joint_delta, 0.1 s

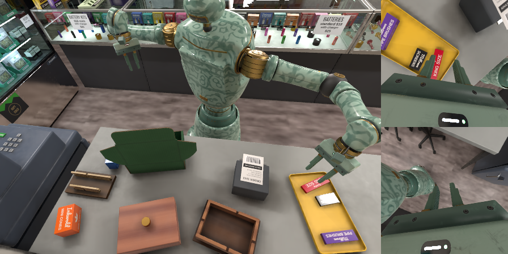R joints 100 66 -48 129 -110 124 -40, 399 -234 1050, 15 31 -94, 91 -42 0, 26. L joints 121 112 -92 90 -114 107 -80, 345 640 929, 35 -17 -92, -43 -91 1, 44. Torso joints 208. Base. Camera 839 537 1601, -45 -44 -78, -64 76 -6

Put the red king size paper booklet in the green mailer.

R499500500500500500500500 L506489477440496502428500 B500500500
